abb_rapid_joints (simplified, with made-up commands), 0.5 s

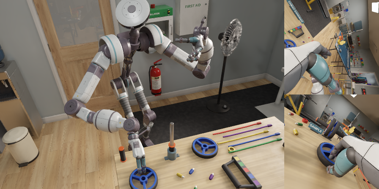R joints 47 52 -36 106 3 -65 71, 762 -410 788, 29 -13 -95, 86 -41 32, 25, tips 21 35 153, 30 80 155, 6 81 154. L joints 74 30 -13 125 78 -72 115, 626 24 1358, -10 -99 6, -88 12 45, 119, tips 21 14 152, 30 -130 154, 6 -130 154. Torso joints 450. Base. Camera 1427 -756 1774, -72 43 -54, 55 83 -8
T_ROB_R: MoveAbsJ [47.4,52.5,-36.1,105.8,3.2,-65.4,71.1], v10, fine, tool0;
T_ROB_R: g_MoveTo 25.2;
T_ROB_R: Set_thumb [21.2,34.9,153.2];
T_ROB_R: Set_index [29.7,80.3,154.6];
T_ROB_R: Set_middle [6.0,80.8,154.3];
T_ROB_L: MoveAbsJ [74.3,30.4,-13.2,125.5,78.4,-72.3,114.7], v10, fine, tool0;
T_ROB_L: g_MoveTo 119.0;
T_ROB_L: Set_thumb [21.4,13.5,151.9];
T_ROB_L: Set_index [29.9,-129.6,153.6];
T_ROB_L: Set_middle [5.8,-130.1,154.5];
Set_torso [449.8];
Set_base [0.0,0.0,0.0];

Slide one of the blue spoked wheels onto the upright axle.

T_ROB_R: MoveAbsJ [47.4,52.2,-36.2,105.5,2.5,-65.3,71.2], v10, fine, tool0;
T_ROB_R: g_MoveTo 18.8;
T_ROB_R: Set_thumb [21.0,32.3,153.3];
T_ROB_R: Set_index [29.7,70.7,154.7];
T_ROB_R: Set_middle [6.0,71.3,154.3];
T_ROB_L: MoveAbsJ [72.1,35.0,-19.2,122.9,68.4,-75.8,112.8], v300, fine, tool0;
T_ROB_L: Set_thumb [21.3,13.5,151.9];
Set_base [0.1,0.1,0.0];
